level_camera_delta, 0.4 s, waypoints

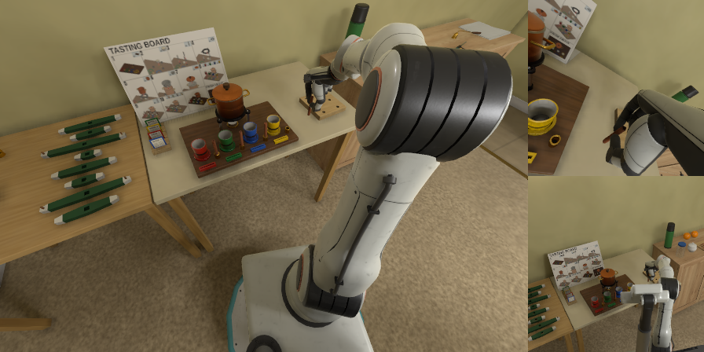R 188 512 703, 0 100 6, -18 -6 98, 0, tips 24 51 155, 26 79 157, 9 64 89, -14 60 80, -31 59 73. Base. Camera 614, 0 82 57, 100 0 0

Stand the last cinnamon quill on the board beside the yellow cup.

R425496448500499501500t501505498i501494497m500500500r500500500l501500500 B500500500
